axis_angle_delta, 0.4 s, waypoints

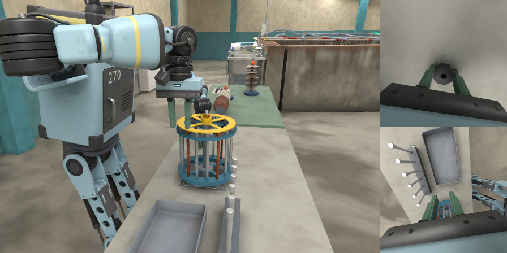R 396 -307 340, 0 0 -100, -100 -1 0, 28. L 355 303 14, -1 1 -100, 32 95 1, 42. Base. Camera 560 -950 571, -20 92 -34, 98 20 -1

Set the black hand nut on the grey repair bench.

right position: 0.0 0.0 0.0; rotation: -0.47 0.10 -0.88 0.2
left position: 0.0 0.0 0.0; rotation: 0.30 0.57 0.77 0.1; gripper: 5.6
base: 0.0 0.0 0.0
